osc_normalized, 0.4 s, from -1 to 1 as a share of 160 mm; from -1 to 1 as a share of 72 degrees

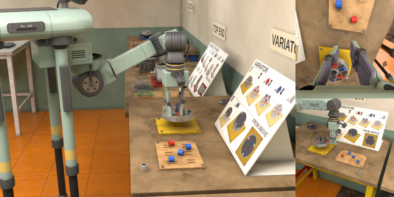R 438 -371 111, 0 0 -100, -97 23 0, 30. Base. Camera -174 -1504 555, 39 87 -30, 91 -41 -1

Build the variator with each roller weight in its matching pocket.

[-0.226, -0.308, -0.227, -0.001, 0.000, 0.101, 0.51, 0.000, 0.000, 0.000]
